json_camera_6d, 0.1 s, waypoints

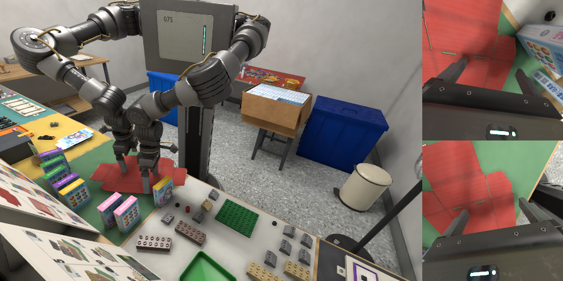R -346 78 821, -8 77 64, 2 -64 77, 110. L -228 154 742, -8 92 39, 1 39 -92, 108. Base. Camera 592, 8 -82 -57
{"right": {"position": [-0.346, 0.078, 0.821], "rotation": [-0.996, -0.077, -0.036, 0.021, -0.637, 0.771], "gripper": 0.110}, "left": {"position": [-0.228, 0.154, 0.742], "rotation": [0.996, 0.073, 0.041, 0.010, 0.391, -0.920], "gripper": 0.108}, "base": [0.000, 0.000, 0.000]}

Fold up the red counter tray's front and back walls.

{"right": {"position": [-0.346, 0.079, 0.822], "rotation": [-0.996, -0.077, -0.037, 0.021, -0.642, 0.766], "gripper": 0.110}, "left": {"position": [-0.228, 0.152, 0.746], "rotation": [0.997, 0.073, 0.041, 0.005, 0.435, -0.901], "gripper": 0.110}, "base": [0.000, 0.000, 0.000]}
